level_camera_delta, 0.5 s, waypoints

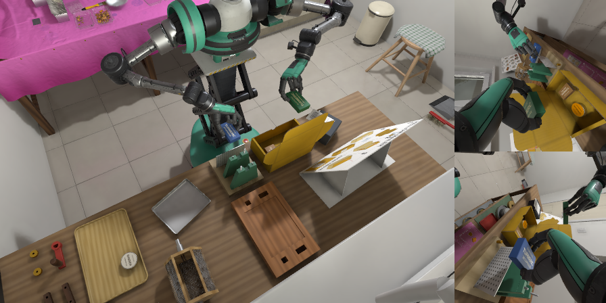R 36 895 674, 29 82 -50, 87 0 50, 45, tips 14 16 124, 24 76 125, 7 76 125, -10 43 56, -22 42 50. L 284 805 783, 28 82 -49, 87 1 49, 50, tips 16 -14 125, 23 -79 125, 6 -79 125, -10 -43 56, -22 -42 51. Base. Camera 1883, 2 84 54, 100 -3 0

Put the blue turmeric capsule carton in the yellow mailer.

R500500500500500500485t501512498i499494500m500494499r500499500l501500500 L510568483500500500485t499488498i499505500m500506499r500500500l500500500 B500500500
